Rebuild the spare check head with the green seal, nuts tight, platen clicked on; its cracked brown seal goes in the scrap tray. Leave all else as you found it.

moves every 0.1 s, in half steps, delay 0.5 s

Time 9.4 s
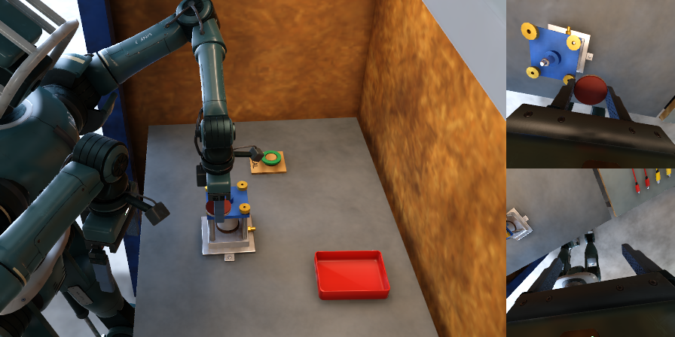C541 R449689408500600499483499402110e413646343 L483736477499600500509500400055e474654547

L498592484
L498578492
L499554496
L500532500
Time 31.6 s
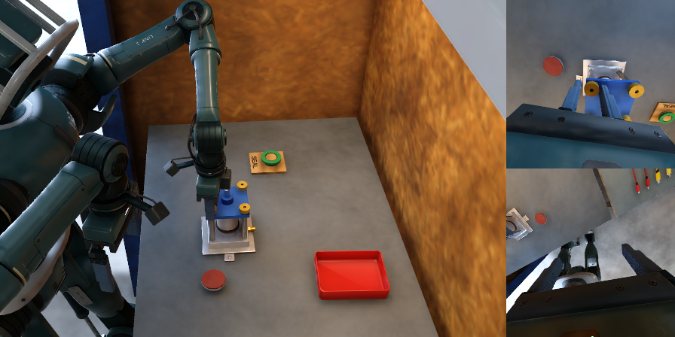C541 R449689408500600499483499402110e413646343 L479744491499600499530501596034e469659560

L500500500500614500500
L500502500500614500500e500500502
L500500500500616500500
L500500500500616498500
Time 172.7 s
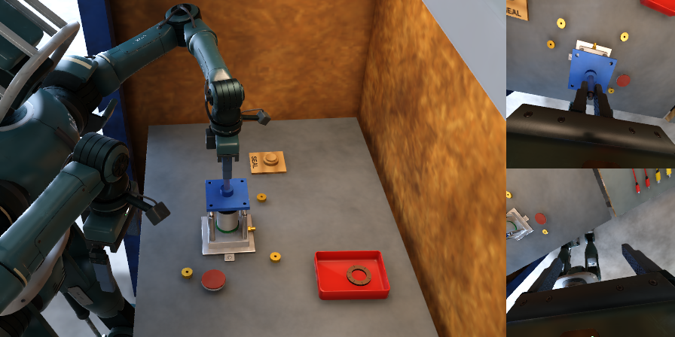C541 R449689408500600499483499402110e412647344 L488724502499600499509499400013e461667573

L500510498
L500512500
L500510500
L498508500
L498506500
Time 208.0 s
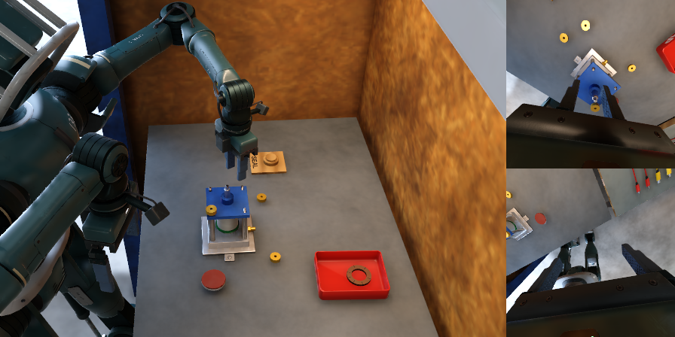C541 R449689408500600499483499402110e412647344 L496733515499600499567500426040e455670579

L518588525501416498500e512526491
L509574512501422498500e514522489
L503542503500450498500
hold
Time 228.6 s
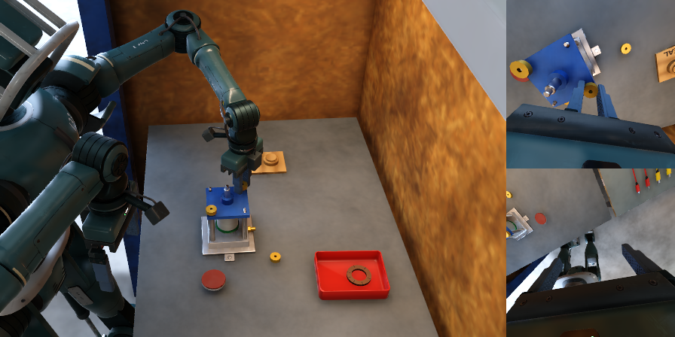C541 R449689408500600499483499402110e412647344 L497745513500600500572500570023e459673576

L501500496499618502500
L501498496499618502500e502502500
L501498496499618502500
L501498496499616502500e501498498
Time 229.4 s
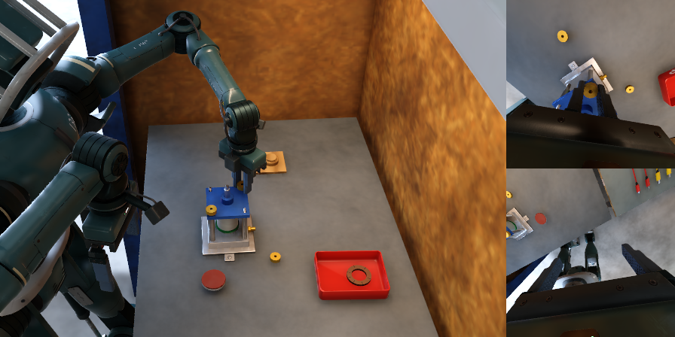C541 R449688408500600499483499401110e413646343 L497745513500600500559500419023e459673576

L501498498498608500500
L501498498500568500500
L500498498500526500500
hold
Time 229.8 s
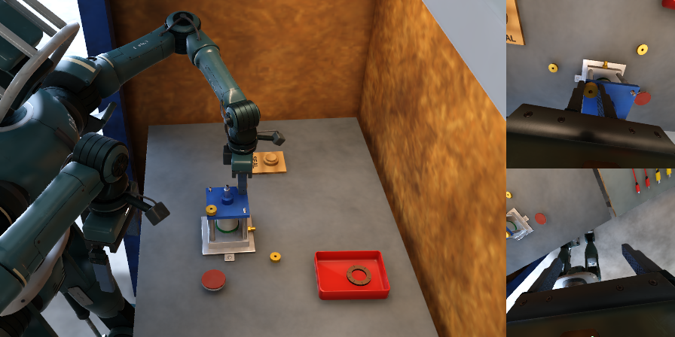C541 R449689408500600499483499402110e412647344 L497745513500600500477500403023e459673576

hold
L500498498500500500511
hold
L500500500
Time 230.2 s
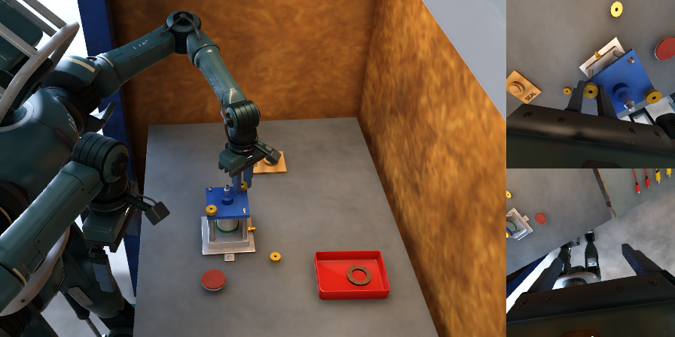C541 R449689408500600499483499402110e412647344 L497745513500600500424500435023e459673576

hold
L500500502500490500500
L500500500500452500500
L500500500500410500500
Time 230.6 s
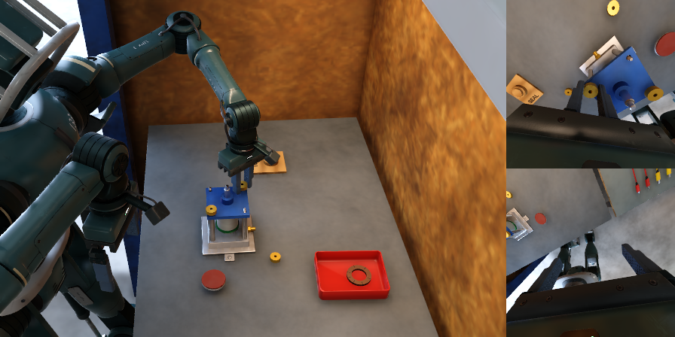C541 R449689408500600499483499402110e412647344 L497745512500600500424500435034e459673576

L500500500500390500500e500496500
L500500500500388500500
L500500500500386500500
L500502500500386500500e500500500
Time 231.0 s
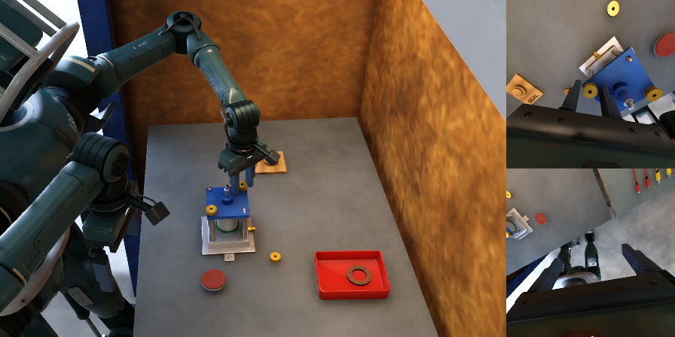C541 R449689408500600499483499402110e412647344 L497745512500600500428500430034e459674576

L500500500500386500500
L500500500500386500500
L500500500502386500500e500496500
L500500500502386500500
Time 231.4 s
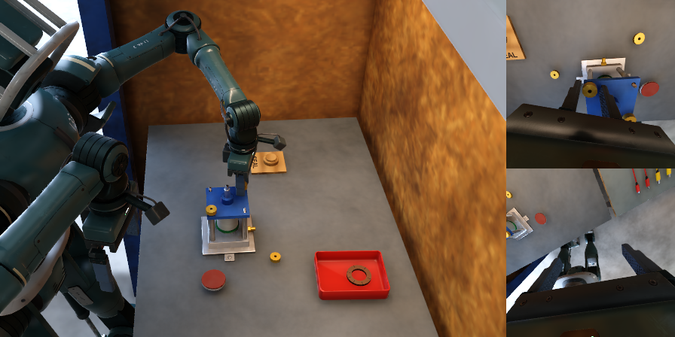C541 R449689408500600499483499402110e412647343 L497745512499600500511500401034e459674576

L500500500500386500500
L500500500500386500500e500498500
L500500500500386500500
L500500500500386500500
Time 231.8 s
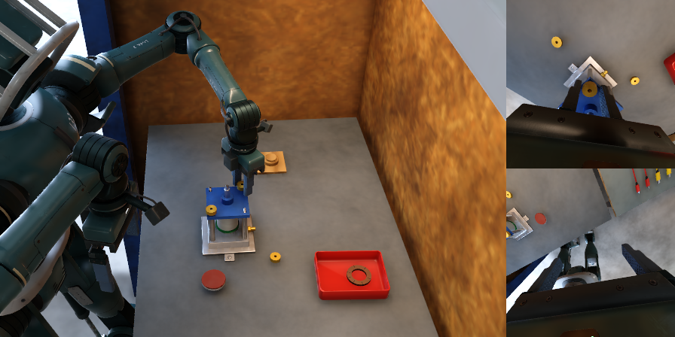C541 R449689408500600499483499402110e412647343 L497745512499600499575500434034e459673576

L500500500502386500500e500496500
L500500500502386500500
L500500498502386500500
L500500500500386500500e498494500
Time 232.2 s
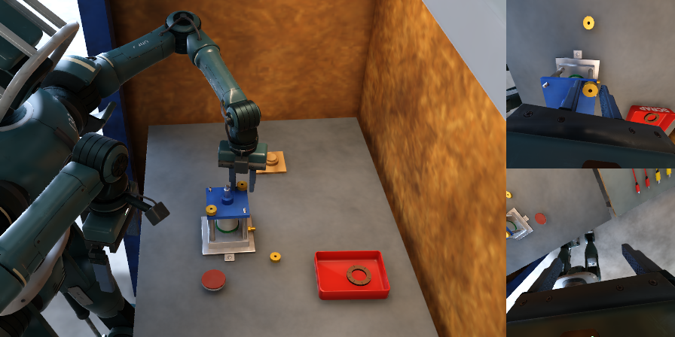C541 R449689408500600499483499401110e413647343 L497745512499600499597501523034e459673576

L500500500500386498500
L500498500502386500500
L500498500502386500500
L500500500500386500500e500496500
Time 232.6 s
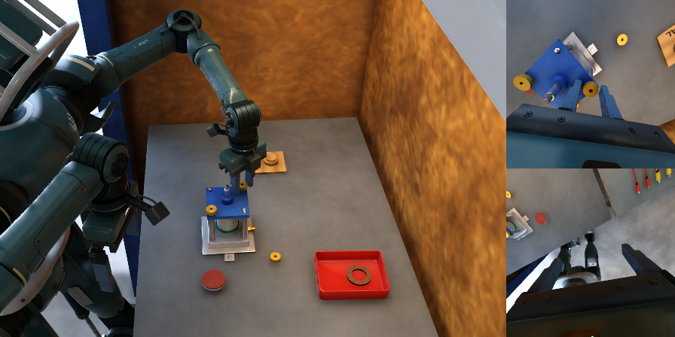C541 R449689408500600499483499402110e412647343 L497745512499600500557501582034e460673576

L500502500500386500500
L500500500500386500500
L500500500502386500500
L500500500502394500500e501494498
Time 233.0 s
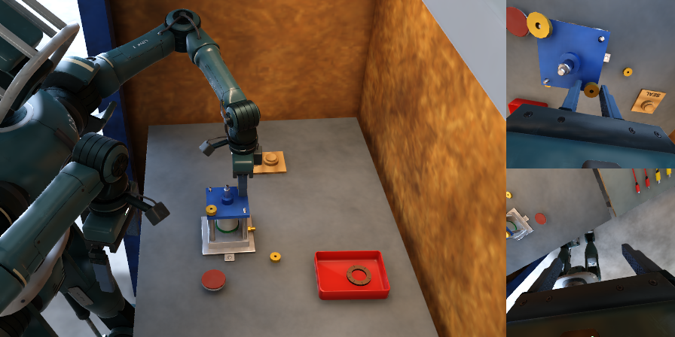C541 R449689408500600499483499402110e412647344 L497745512499600500465500594034e459672576

L500500500500434500500
L500500500500476500500
hold
hold
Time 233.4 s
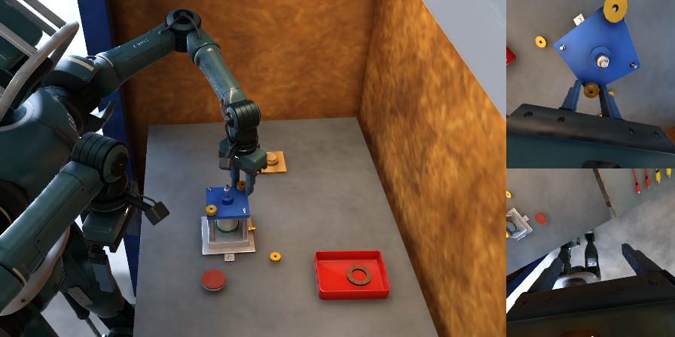C541 R449689408500600499483499402110e412647344 L497745512500600500407500536034e459672576

L500500500500500500466
hold
hold
hold
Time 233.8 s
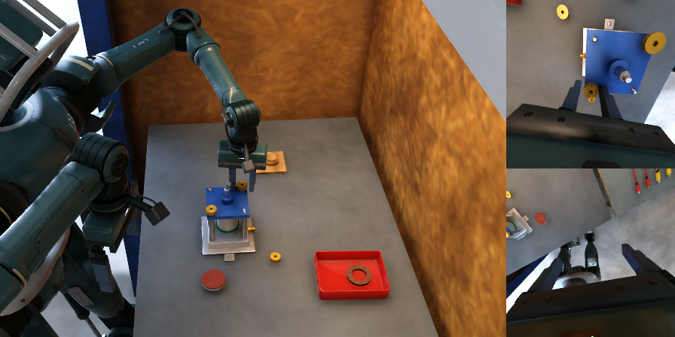C541 R449689408500600499483499402110e412647344 L497745512500600500400500507034e460671575

L502500500500508500500
L502500500500548500500
L502500500498592500500
L502500500498612500500
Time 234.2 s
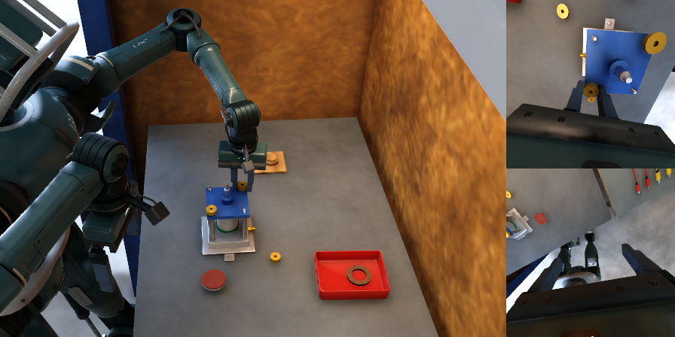C541 R449689408500600499483499402110e412647344 L497745512499600500400499507024e460671575

L502500500498616500500e500498500
L502500500498616500500
L502500500498616500500
L504500499498616500500
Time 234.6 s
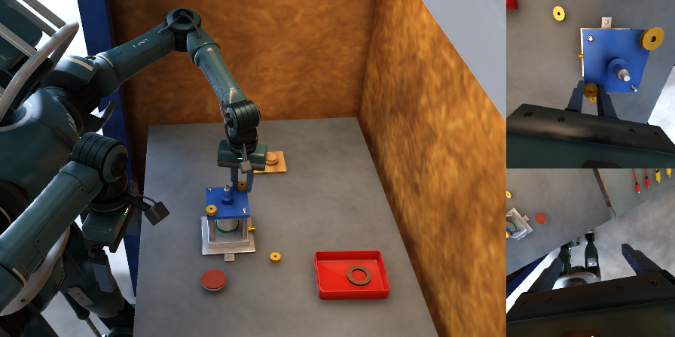C541 R449689408500600499483499402110e412647344 L497745512499600500405500531023e459672576

L503500497498618500500e501498498
L503500497498618500500
L503500497498616500500
L503500497498616500500
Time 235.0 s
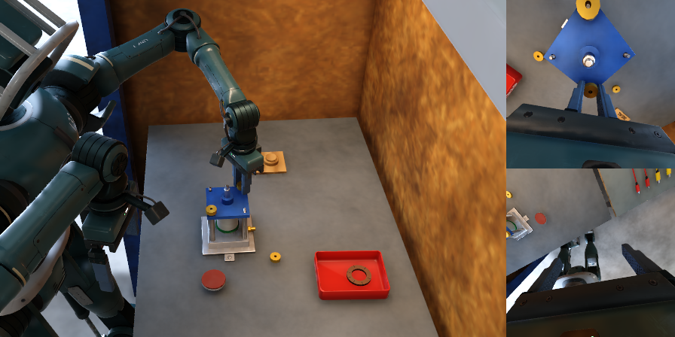C541 R449689408500600499483499402110e413647343 L496745512499600500460500592023e459672576

L503498497498618500500e500498500
L503498495498618500500
L503498495498616500500
L503498495498616500500
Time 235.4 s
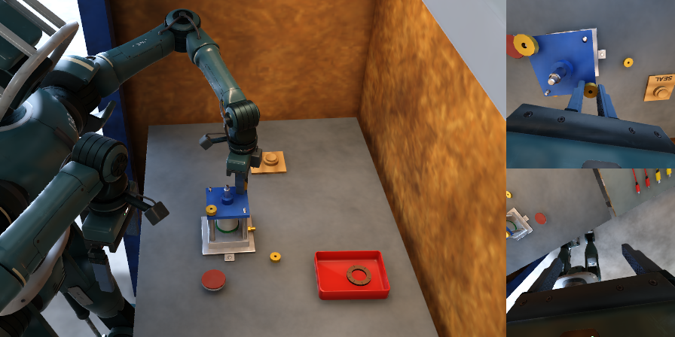C541 R449689408500600499483499402110e412647344 L496745513499600500544500590023e459673576

L501498496499618502500e501496498
L501498496499618502500
L501498496499616502500
L501498496499616502500
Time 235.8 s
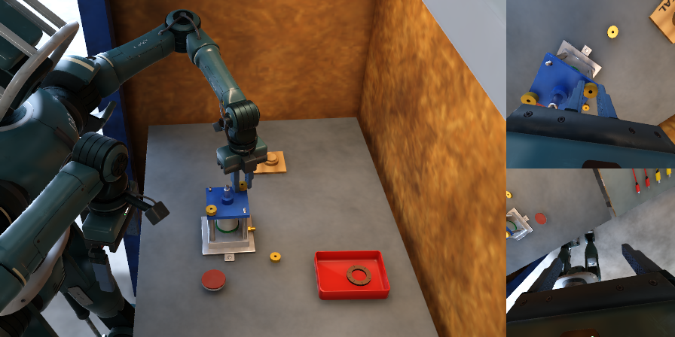C541 R449689408500600499483499402110e412647344 L497745513500600500599500516023e459673576

L499498496499610502500e501496498
L499498496499572502500
hold
L499498496500508500500
